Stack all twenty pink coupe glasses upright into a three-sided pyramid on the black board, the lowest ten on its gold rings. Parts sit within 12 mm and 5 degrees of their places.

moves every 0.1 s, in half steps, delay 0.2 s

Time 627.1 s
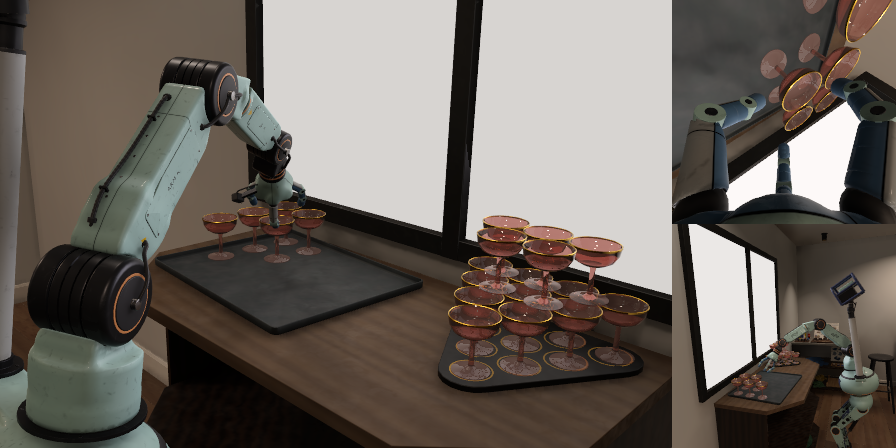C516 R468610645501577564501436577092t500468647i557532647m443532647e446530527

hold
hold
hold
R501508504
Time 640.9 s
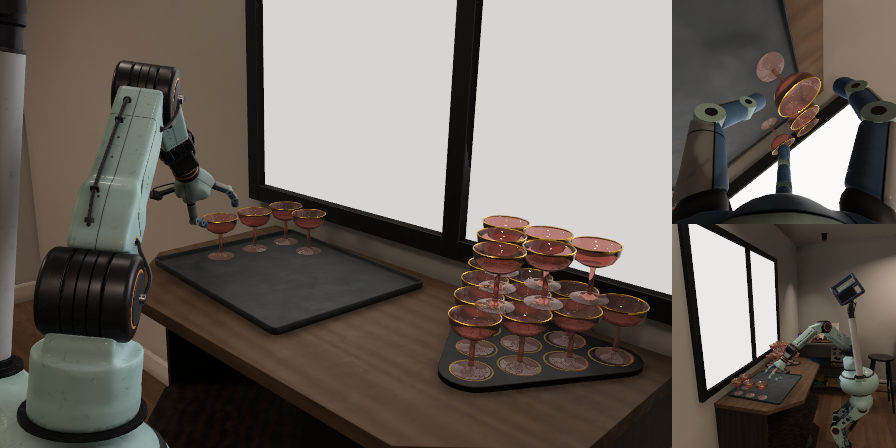C516 R426611651517576562521436574095t500468647i558533647m442534647e423530532

hold
R503510505
R503522511
R505536520
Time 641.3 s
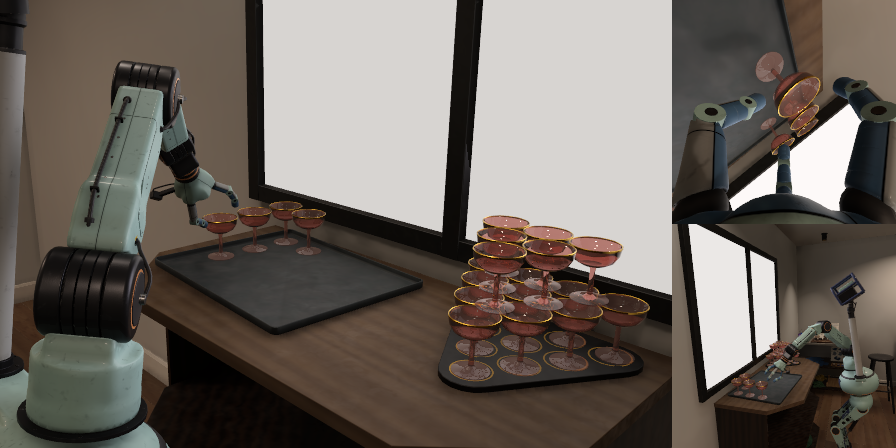C516 R426612651517576562521435573095t500468647i558533647m442534647e424531532

R507546527
R510548530
R509542532
R509532528
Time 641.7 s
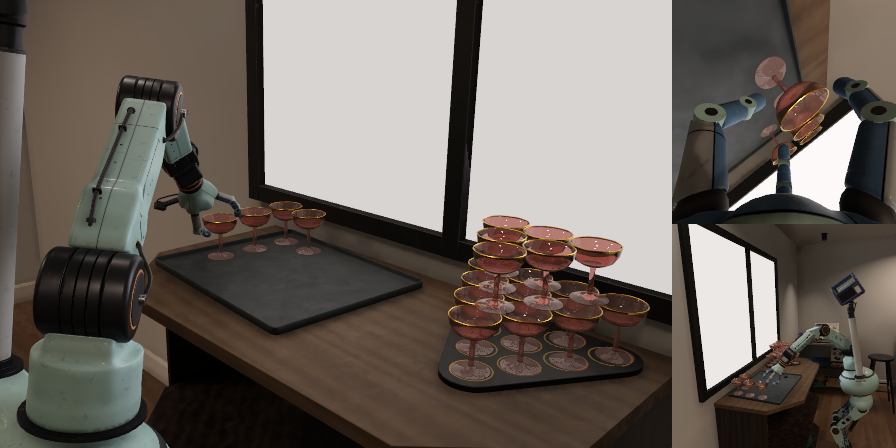C516 R428621657517576562521436574095t500468647i558534647m442534647e423539538

R506520521
R505510512
R502504507
hold
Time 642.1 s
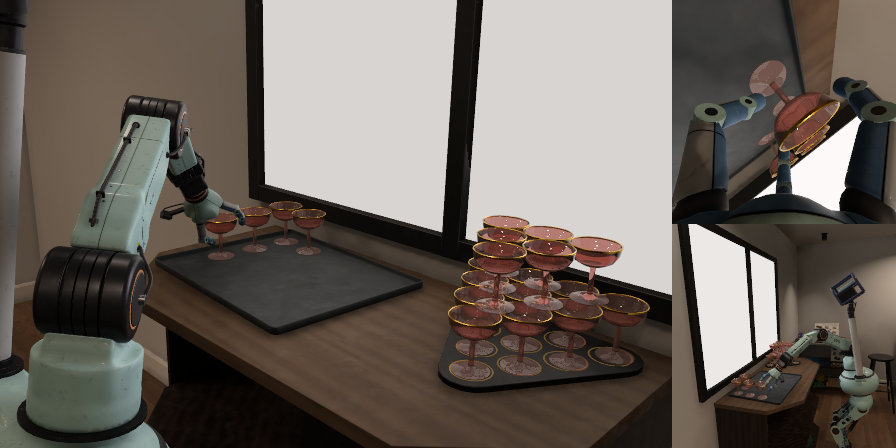C516 R429626661517576562521435573095t500468647i558533647m442534647e424546542

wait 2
Ri494497501m506496501
hold
Ri494497501m506496501
Ri494497501m506497501
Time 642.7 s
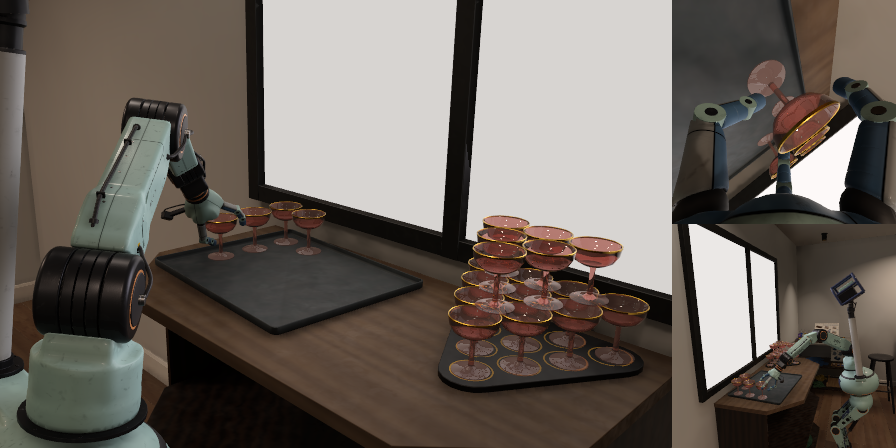C516 R429626662517576562521435573092t500468647i556532647m444532647e424546542

Ri495497500m505497500
Rm504498500
Ri497498500m503499500
Ri496498500m503499500
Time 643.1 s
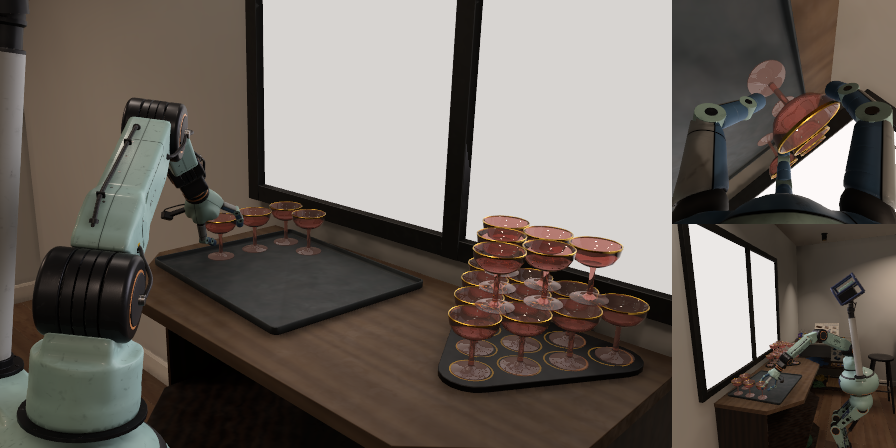C516 R429626662517576562521435573082t500468647i550529648m450528648e424546542

Ri495497500m504498500
Rm505498500
hold
Rm506499500
Rm507499500
R500494500
R500486500
R501472496
R505458491
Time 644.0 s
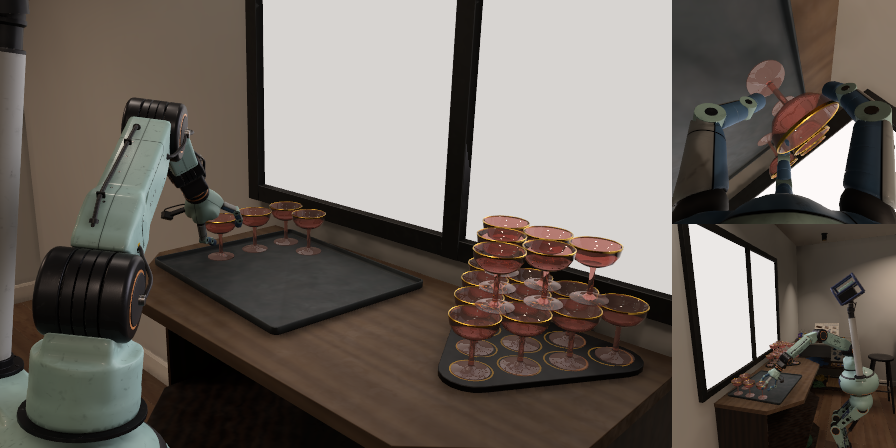C516 R429626662517576562521435573079t500468647i550526648m453527648e424546542

R518448480
R532444468
R548442456500502500500
R559444449
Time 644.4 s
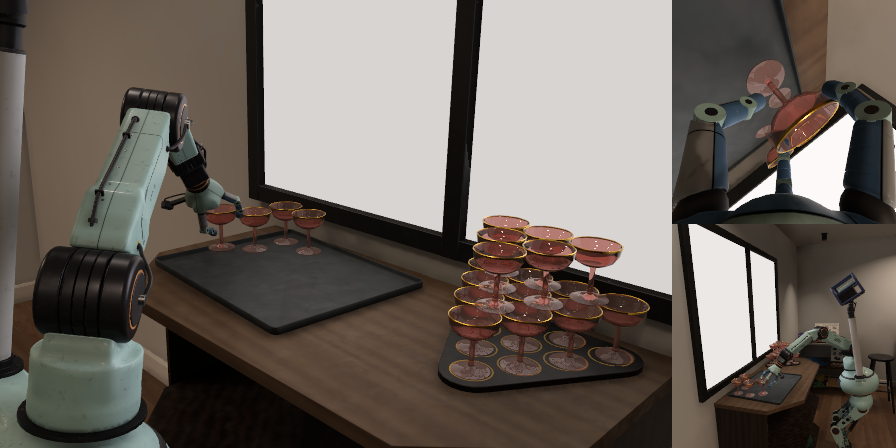C516 R433615657517576562521435573079t500468647i550526648m453527648e426537537

R567446443500502500500
R569448441
R572450440500504500500
R573454438498506499500
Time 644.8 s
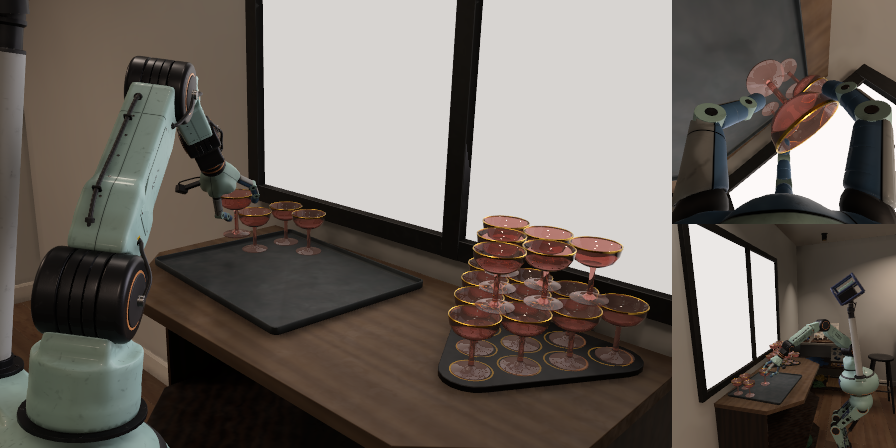C516 R445604647518576563522435573079t500468647i550526648m453527648e433524525

R574458439498506499500
R574460440500506500500
R577460437500506500500
R577464437498506499500
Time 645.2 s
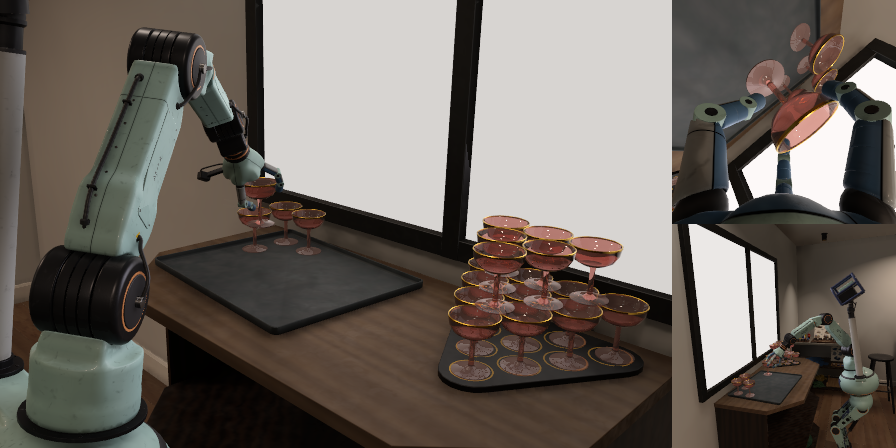C516 R464593632521575562525434571079t500468647i550526648m453527648e438514513

R577468437498508499500
R579470438498510499500
R579470438500510500500
R579472436500510500500
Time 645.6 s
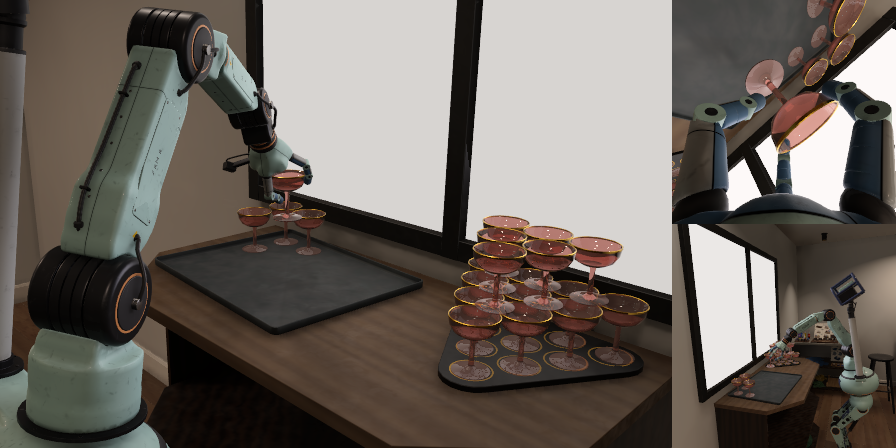C516 R481586618524576561528435570079t500468647i550526648m453527648e442508502

R580472434500508500500
R577474435498508499500
R577474435498510499500
R577476435500510500500
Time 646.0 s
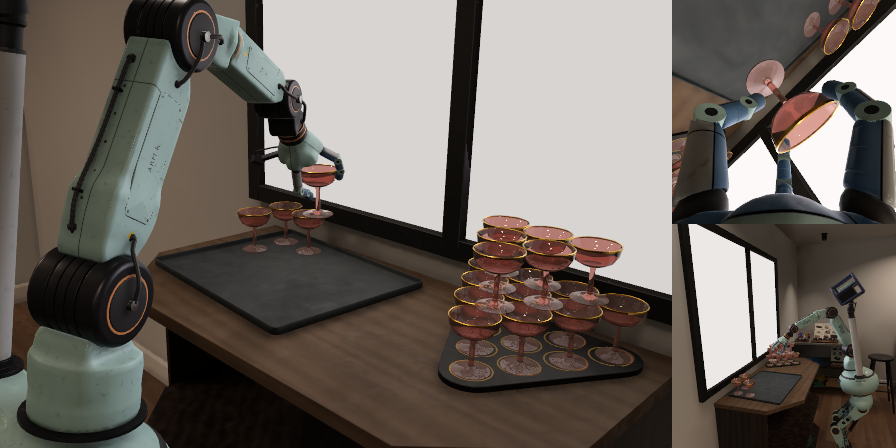C516 R496581605527576559532435568079t500468647i550526648m453527648e444504493

R578478433500508500500
R580478434498508499500
R578478433498508499500
R578478433500508500500
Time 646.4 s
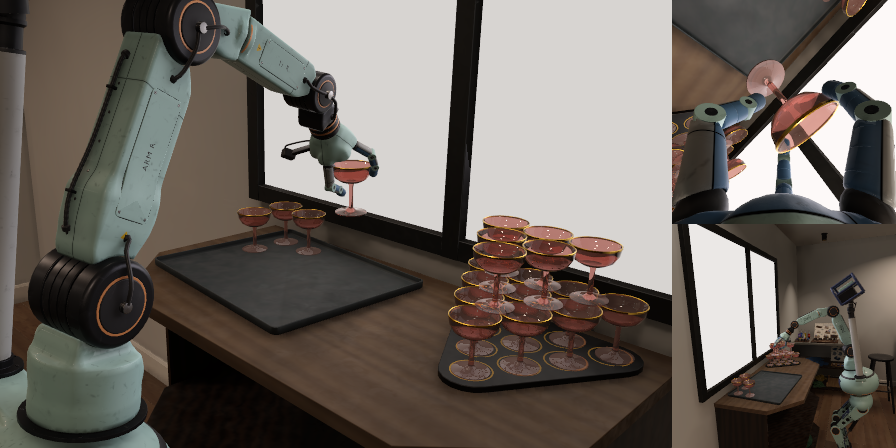C516 R514575590531576557537435566079t500468647i550526648m453527648e446502487

R577478431500510500500
R579480431501510498500
R576482433499508498500
R577482431498508499500
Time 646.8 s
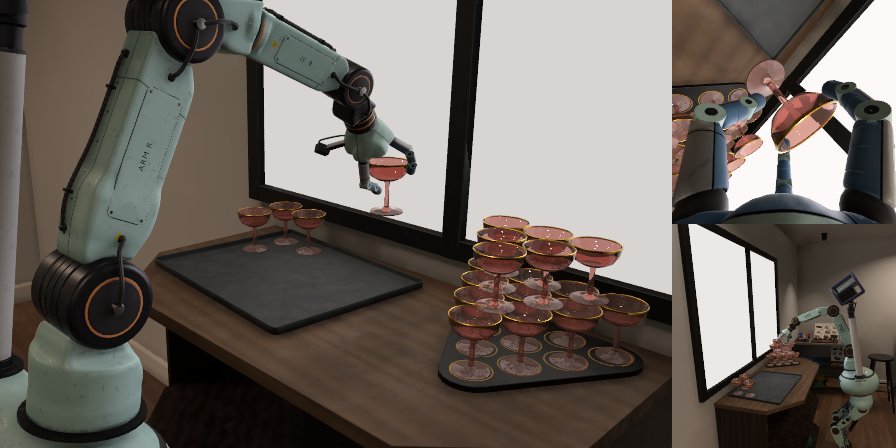C516 R531570575534576555541435564079t500468647i550526648m453527648e448502483

R579482431500508500500
R579484431500508500500
R578486433501508498500
R580486434501508498500
